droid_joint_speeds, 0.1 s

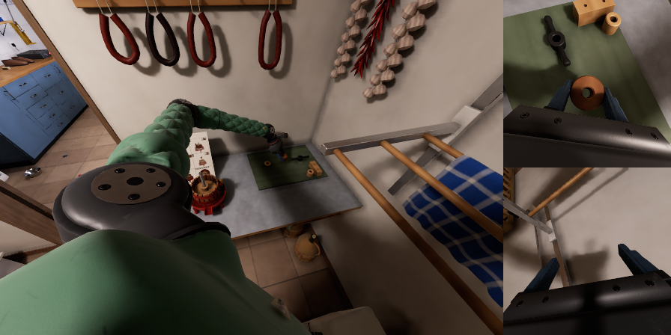R joints 59 143 -24 131 -66 69 -121, 335 -596 1638, 59 -32 -74, 67 71 23, 110. L joints 66 61 -95 75 -58 44 -73, 828 499 874, 24 -52 -82, -91 -42 0, 54. Torso joints 858. Base. Head 46 46. Camera 114 59 1619, 48 50 -72, 72 -70 0

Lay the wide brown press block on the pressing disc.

[-0.01, 0.00, 0.02, -0.02, 0.01, 0.01, 0.00, 0.00, 0.07, 0.44, -0.08, 0.56, -0.10, -0.08, 0.12, 0.59, -0.010, 0.000, 0.000, 0.00, 0.00, 0.00]
